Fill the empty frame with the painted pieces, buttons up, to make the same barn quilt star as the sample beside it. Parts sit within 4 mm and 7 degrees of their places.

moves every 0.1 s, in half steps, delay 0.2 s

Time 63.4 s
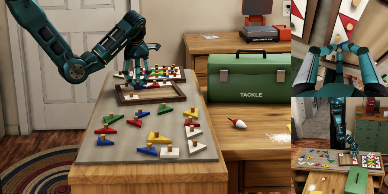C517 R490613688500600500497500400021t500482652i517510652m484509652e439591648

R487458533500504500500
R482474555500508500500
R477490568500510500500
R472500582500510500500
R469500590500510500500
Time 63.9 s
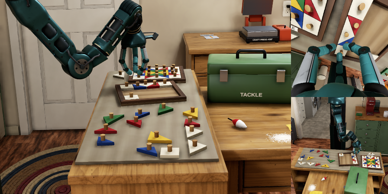C517 R487605699500600500492500400022t500481652i517510652m483510652e440588655

R467500592500510500500
R467500592500510500500
R467500592502510500500
R469498592502510500500
R472502580500510500500
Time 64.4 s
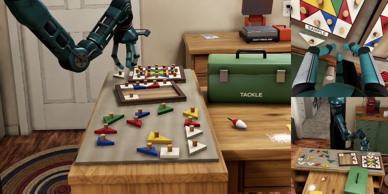C517 R478605723500600500482500402022t500481652i517510652m483510652e436585668

R475504568500510500500
R482506553502508498500
R487506539502506498500
R492506523
R495504514
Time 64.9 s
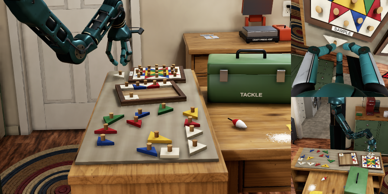C517 R472607740500600500475500403022t500481652i517510652m483510652e433581677

hold
hold
hold
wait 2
R500514500
R498530500
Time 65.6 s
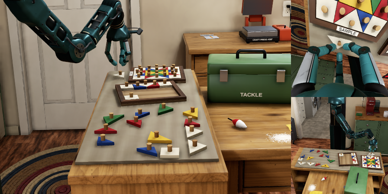C517 R472607742500600500474500403022t500481652i517510652m483510652e432580678

R498536500
R500532500t500502500i498499500m502499500
R500526500t500505500i496498500m504498500
R500520500
R500512500t500505500i496498500m504498500
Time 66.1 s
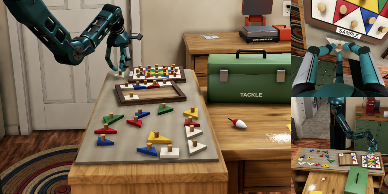C517 R471614742500600500475500403021t500482652i516509652m484509652e431583676

R500506500t500505500i496498500m504498500
Rt500505500i496498500m504498500
Rt500503500i498499500m504497500
Rt500502499i496498498m504498498
Rt500505497i492495495m508496495
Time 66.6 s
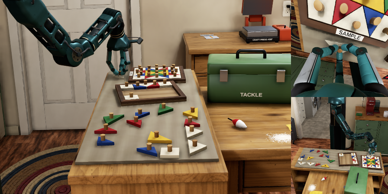C517 R471617742500600500474500403010t500488653i512507653m488507653e430583675

hold
Rt500505497
hold
hold
R500480498
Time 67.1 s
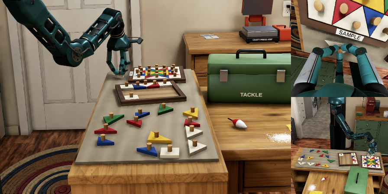C517 R471617742500600500474500403008t500489652i511506652m489506652e430583675

R502460496
R511448485
R522450470500498500500
R534466452500496502500
R545484439
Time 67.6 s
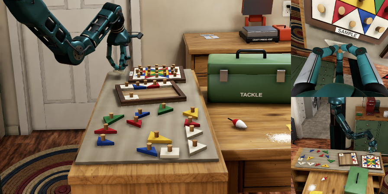C517 R473609740500600500475500403008t500489652i511506652m489506652e433581676

R554496428500496500500
R560500418498496500500
R563500417498496500500
R563500417500496500500
R561500416500496500500
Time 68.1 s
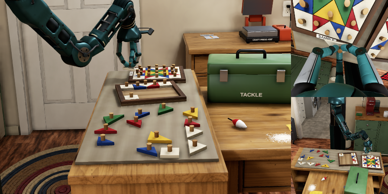C517 R486605722500600500478500402008t500489652i511506652m489506652e441582667

R561500416498496500500
R562500419498496500500
R560500418500496500500
R560500418500496500500
R560500418
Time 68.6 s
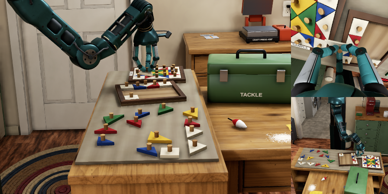C517 R503605699500600500482500402008t500489652i511506652m489506652e450581656

R556502426500496500500
R547504437500496500500
R536506453
R525508466498498500500
R516506479
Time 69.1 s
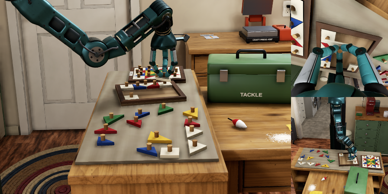C517 R517606680500600500485500401008t500489652i511506652m489506652e458577647

R509504489
R504500494
R500500498
hold
hold
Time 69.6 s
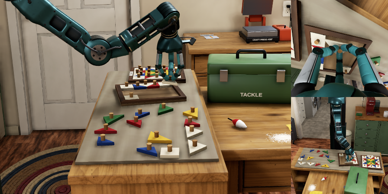C517 R521607676500600500486499401008t500489652i511506652m489506652e459575645

hold
R500512502
R500524504
R500528504
R500526502
R500520500
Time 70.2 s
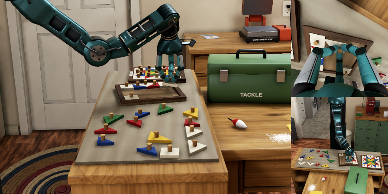C517 R520610676500600499486499401008t500489652i511506652m489506652e458577645

R500516500
R502510500
R502506500
hold
hold
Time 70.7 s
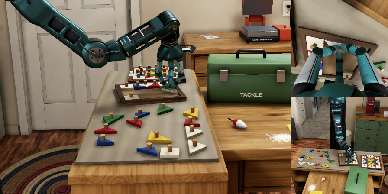C517 R521615677500600499486499401008t500489652i511506652m489506652e457577645

hold
Rt500502499i497498498m503498498
Rt500501500i499500500m501500500
Rt500499500i501500500m499500500
Rt500498500i501501500m499501500
Ri501501500m498501500
hold
Rt500499500
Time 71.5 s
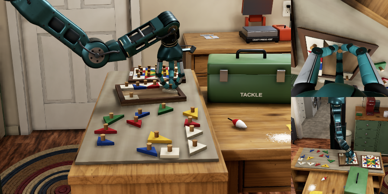C517 R521615677500600499486499401013t500486652i513507652m487508652e457578645

Ri501501500
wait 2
R500498500t500496500i503502500m497502500
R500492500t500495500
R500478500
R500466498
R501458482502504500500
R503458462502510500500
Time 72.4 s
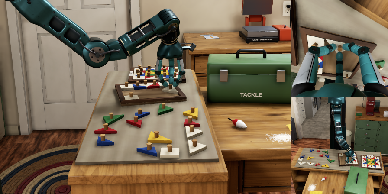C517 R521611676500600499486499401021t500481652i516509652m484509652e458576645

R505474440500516500500
R506490422500518500500
R507500406500520500500
R510500398500520500500
R510500394498520500500
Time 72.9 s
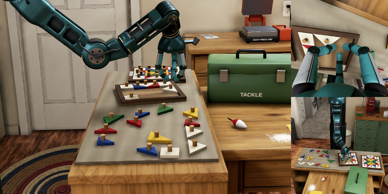C517 R522605660500600501472501404021t500481652i516509652m484509652e458578637

R510500394498520500500
R508502396500522500500
R508500396500522500500
R510500394500520500500
R510500394500520500500
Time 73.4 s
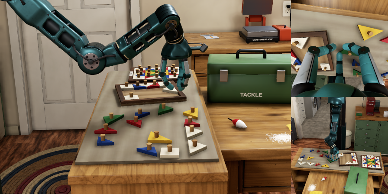C517 R524605631500600501454501411021t500481652i516509652m484509652e458578623

R510500396498520500500
R510500396498520500500
R508500396500520500500
R508498396500522500500
R508498396498522500500
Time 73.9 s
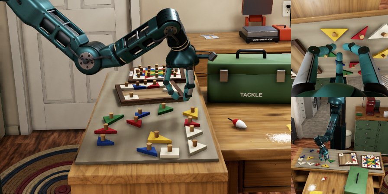C517 R527605603500600501438501421021t500481652i516509652m484509652e459573609

R510500398498520500500
R509502408500518500500
R508502420500518500500
R507506440498516498500
R503508456498512498500
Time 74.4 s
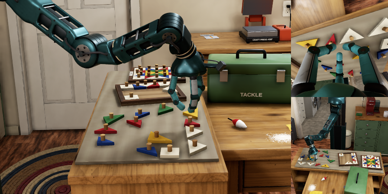C517 R529606578500600501425500434021t500481652i516509652m484509652e460565596

R502506472
R501502486500502500500
hold
R500500498
hold
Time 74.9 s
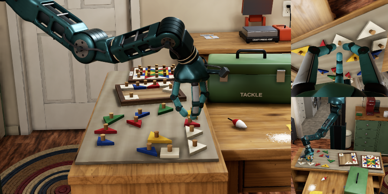C517 R530607571500600501421501439021t500481652i516509652m484509652e460562593

R500500500
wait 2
R500516502
R500532502
R498538502
R500532500t500502500i498499500m502499500
R500526500t500504500i496498500m504498500
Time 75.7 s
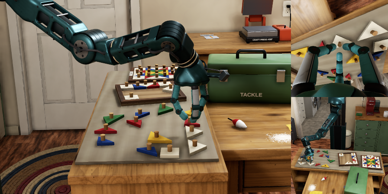C517 R530611571500600501421501439021t500481652i516509652m484509652e460563593

R500520500
R500514500t500504500i496498500m504498500
R500508500t500504500i496498500m504497500
Rt500504500i496498500m504497500
Rt500504500i496497500m505497500
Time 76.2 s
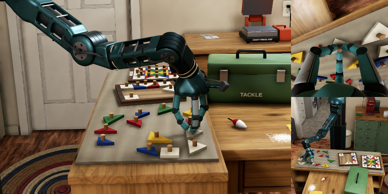C517 R530617571500600501421501439012t500486652i513507652m488507653e459564594

Rt500502499i496498498m504498498
Rt500505497i492495495m508496495
hold
hold
Ri493496496
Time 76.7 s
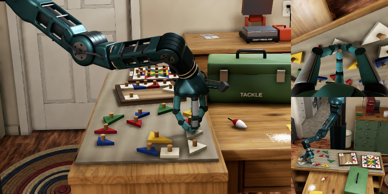C517 R530617571500600501421501439008t500487652i511506652m490506652e459564594

hold
R500496500
R500478500
R498458502
R493446517
R483450537500498500500
R472466558500496500500
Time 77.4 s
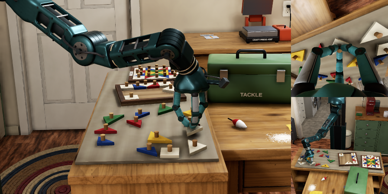C517 R530611571500600500421501439008t500488652i511506652m490506652e459565594

R464484574500496500500
R457496587500496502500
R455500595500496502500
R452500599500496502500
R452500599500496500500
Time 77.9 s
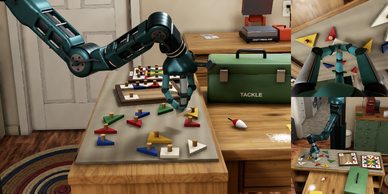C517 R521605590501600500423500436008t500488652i511506652m490506652e452578605

R452500599502494500500
R453500597502494502500
R453500597500496502500
R452500599500496502500
R452500599502496500500
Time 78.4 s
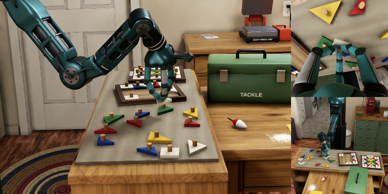C517 R508605616501600500426500433008t500488652i511506652m490506652e443589619

R452500599502496500500
R451500597500494502500
R450500599500494502500
R452500599
R455502597502496500500
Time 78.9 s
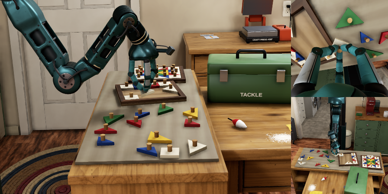C517 R495605642500600499429500429008t500488652i511506652m490506652e435595632

R459502585500496500500
R464504574500496500500
R472508556502496500500
R481508541
R488506525
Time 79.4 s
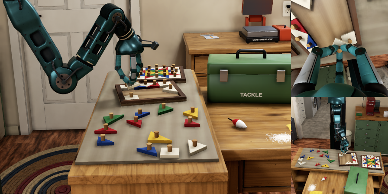C517 R484606665501600499432500427008t500488652i511506652m490506652e428597640

R493504514
R498502506
hold
R500500500
Ri494495496m506496496
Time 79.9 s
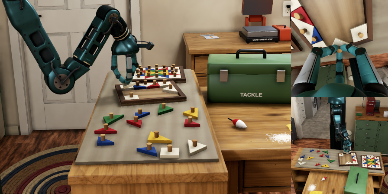C517 R481607670500600500432500427008t500488652i511506652m490506652e427598642

hold
Ri494495496m506496496
Ri494495496
Ri494495497m506496497
R500502500500498500500i494495497m506496497
R500512500i494495497m506496497
R498524500500498500500i494495496
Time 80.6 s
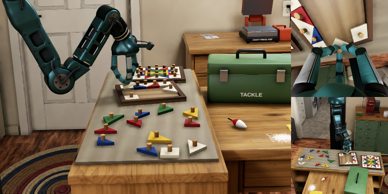C517 R481607670501600500432500427008t500488652i511506652m490506652e427598642

R498528500500498500500i494495496m506495496
R498526500i494495496
R498520500i494495497m506495497
R500516500i494495497m506496497
R498512502i494495497m506496497
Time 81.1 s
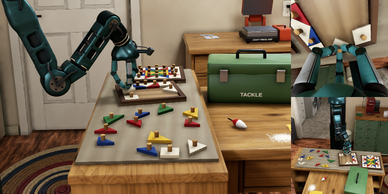C517 R481613670500600500433500425008t500488652i511506652m490506652e422599640

Ri494495496
R500502500t500505497i494495496
Ri494495496
Ri494495497m506496497
Ri494495497m506496497
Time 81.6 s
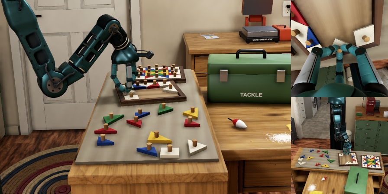C517 R481615670500600500433500425008t500488652i511506652m490506652e421600640

Rt500504499i496496498m504497498
Rt500501499i499499499m501499499
Rt500499500i501500500m499500500
Ri501501500m499501500
Rt500499500
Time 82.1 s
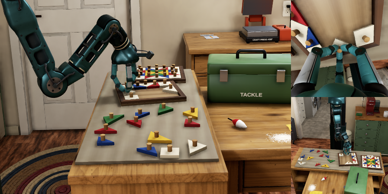C517 R481615670500600500433500425011t500486652i512507652m488507652e421600640

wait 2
R500498500t500496500i504502500m496502500
R500492500i505503500m495503500
R500478500t500497500
R500466498
R504458480500502500500t500499500
R509458461500504502500
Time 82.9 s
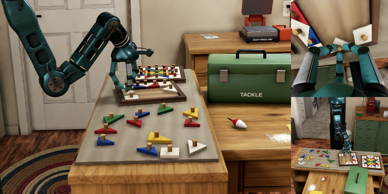C517 R481611670501600500433500425021t500482652i516510652m484509652e424599641

R517474437500508502500
R520490419500510500500
R521498403498510500500
R524500394498510500500
R526502392500512500500
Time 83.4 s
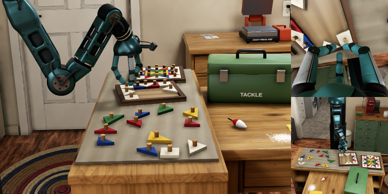C517 R485605653500600500428500430022t500481652i517510652m483510652e429597635

R526500392500512500500
R526500390498510500500
R526500390498510500500
R526500392500510500500
R526500392500510500500
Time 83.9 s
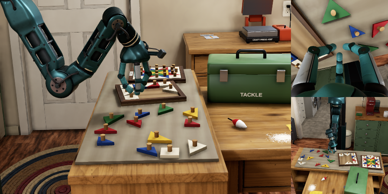C517 R492605623500600500422500438022t500481652i517510652m483510652e433595622

R526500392498512500500
R526500392498512500500
R526500392498510500500
R526498392498510500500
R526498392498512500500
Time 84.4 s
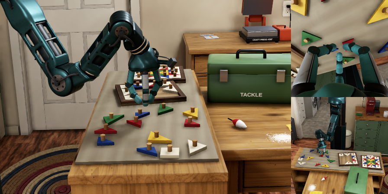C517 R499605594500600500416500446022t500481652i517510652m483510652e439589608

R526500390498512500500
R526500390498510500500
R526500392500510498500
R526500392500510498500
R524500394498510500500
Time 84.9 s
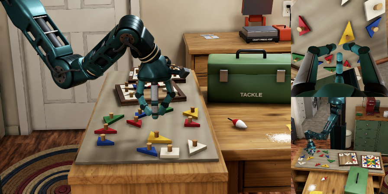C517 R506605565499600501411500454022t500481652i517510652m483510652e445578593

R523500405498510500500
R520500419498510498500
R517504437498508498500
R511508455498506500500
R508508473
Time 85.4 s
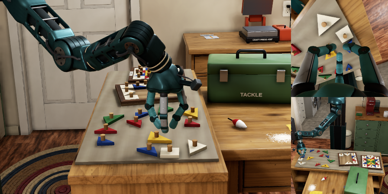C517 R511606541499600501407500463022t500481652i517510652m483510652e449562579

R505504484
hold
hold
hold
hold
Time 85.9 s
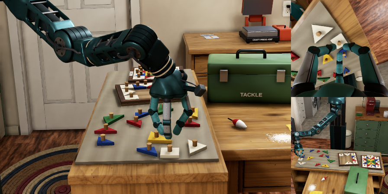C517 R513607536499600500407499464022t500481652i517510652m483510652e451558577

hold
R500516500
R500530502
R500536502
R502534502t500502500i498499500m502499500
R500528500t500504500i496498500m504498500
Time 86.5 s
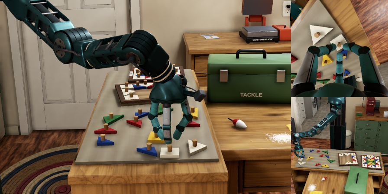C517 R513612537499600500407499464022t500481652i517510652m483510652e450559577

R500520500
R500512500t500504500i496498500m504498500
R500506500t500504500i496498500m504498500
R500502500t500504500i496498500m504498500
Rt500504500i496498500m504498500
